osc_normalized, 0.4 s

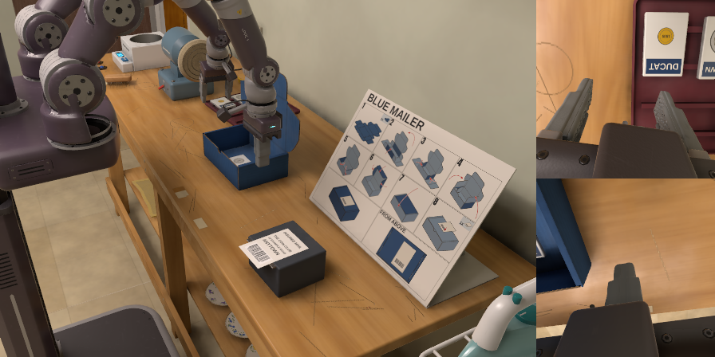R 445 -207 116, 1 0 -100, 2 -100 0, 0. L 541 300 76, 2 27 -96, 100 -10 -1, 71. Base. Camera -54 -1175 724, 40 76 -52, 88 -47 0

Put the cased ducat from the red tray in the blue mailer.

[0.001, 0.002, 0.000, 0.000, 0.000, 0.000, 1.00, 0.235, 0.243, -0.091, 0.022, -0.006, 0.239, -0.51, 0.000, 0.000, 0.000]
